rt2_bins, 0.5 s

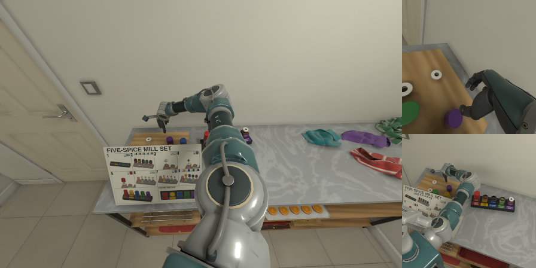R 536 -606 112, -1 3 -100, 76 -65 -3, 45, tips 15 17 124, 24 77 125, 6 77 125, -10 40 66, -21 39 59. Base. Head -70 45. Camera 81 -84 709, 24 -66 -71, -94 -34 0

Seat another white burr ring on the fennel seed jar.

0 197 162 111 121 125 94 134 128 128 128 128 128 128 128 128 128 128 128 128 128 128 128 128 128 128 128 128
